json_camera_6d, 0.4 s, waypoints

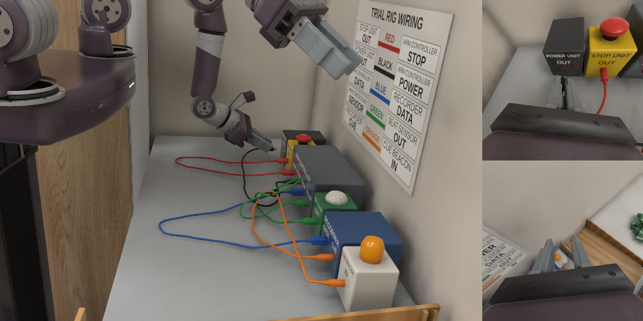R 131 -124 569, 66 73 -17, -52 29 -80, 34. L 70 -44 1250, 77 45 45, 8 63 -77, 11. Base. Camera 483, 6 -92 -38
{"right": {"position": [0.131, -0.124, 0.569], "rotation": [0.535, -0.620, -0.574, -0.524, 0.291, -0.801], "gripper": 0.034}, "left": {"position": [0.070, -0.044, 1.250], "rotation": [0.632, -0.630, -0.451, 0.081, 0.633, -0.770], "gripper": 0.011}, "base": [0.000, 0.000, 0.000]}

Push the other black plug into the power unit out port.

{"right": {"position": [0.130, -0.124, 0.569], "rotation": [0.534, -0.619, -0.576, -0.524, 0.292, -0.800], "gripper": 0.034}, "left": {"position": [0.075, -0.042, 1.250], "rotation": [0.632, -0.628, -0.454, 0.064, 0.626, -0.777], "gripper": 0.000}, "base": [0.000, 0.000, 0.000]}
